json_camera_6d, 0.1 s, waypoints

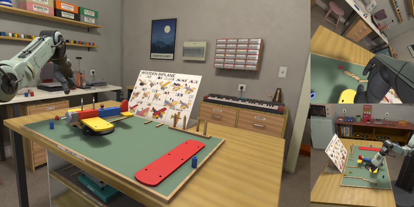R -414 -43 937, 28 94 18, -35 -7 93, 20, tips 22 28 129, 23 82 130, 8 52 89, -13 48 79. Base. Camera 332, 5 -97 -22
{"arm": {"position": [-0.414, -0.043, 0.937], "rotation": [-0.893, 0.323, -0.312, -0.352, -0.074, 0.933], "gripper": 0.020, "thumb": [0.022, 0.028, 0.129], "index": [0.023, 0.082, 0.130], "middle": [0.008, 0.052, 0.089], "ring": [-0.013, 0.048, 0.079]}, "base": [0.000, 0.000, 0.000]}

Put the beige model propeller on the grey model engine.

{"arm": {"position": [-0.415, -0.034, 0.956], "rotation": [-0.936, 0.237, -0.261, -0.298, -0.134, 0.945], "gripper": 0.024, "thumb": [0.022, 0.024, 0.129], "index": [0.023, 0.080, 0.131], "middle": [0.007, 0.052, 0.090], "ring": [-0.013, 0.048, 0.080]}, "base": [0.000, 0.000, 0.000]}
